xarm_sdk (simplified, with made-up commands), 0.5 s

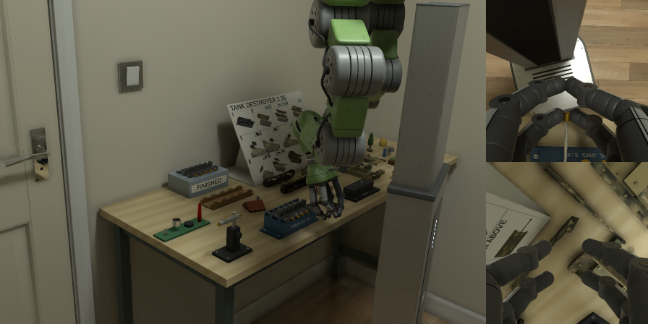R 282 -541 137, 0 0 -100, -89 -46 0, 29, tips 18 -22 146, 18 23 147, -18 22 147, -18 -22 147. L 95 56 63, -38 10 -92, 26 96 0, 0, tips 18 5 146, 18 -8 146, -18 -10 148, -18 10 148. Base. Camera -281 1338 658, 43 -84 -33, -88 -47 3
right.set_servo_cartesian([282.3, -541.1, 136.5, -179.8, -0.2, -62.4])
right.set_gripper_position(196)
right.move_thumb(18.4, -22.2, 146.3)
right.move_index(18.4, 22.8, 147.0)
right.move_middle(-18.4, 22.4, 146.8)
right.move_ring(-18.4, -22.2, 146.7)
left.set_servo_cartesian([95.3, 55.7, 62.6, -180.0, -23.1, 164.7])
left.set_gripper_position(0)
left.move_thumb(18.5, 4.5, 145.8)
left.move_index(18.4, -8.5, 146.2)
left.move_middle(-18.4, -9.6, 147.6)
left.move_ring(-18.4, 10.3, 147.5)
base.move(0.0, 0.0, 0.0)

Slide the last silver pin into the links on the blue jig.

right.set_servo_cartesian([282.4, -541.2, 136.3, -179.9, -0.2, -62.4])
right.move_thumb(18.4, -22.5, 146.3)
right.move_index(18.4, 22.7, 147.0)
right.move_middle(-18.4, 22.5, 146.8)
right.move_ring(-18.4, -22.3, 146.6)
left.set_servo_cartesian([129.8, 44.8, 63.0, -180.0, -23.0, 164.7])
left.move_thumb(18.4, 1.9, 144.5)
left.move_index(18.4, -5.3, 145.1)
left.move_middle(-18.4, -0.7, 144.5)
left.move_ring(-18.4, 1.4, 144.3)
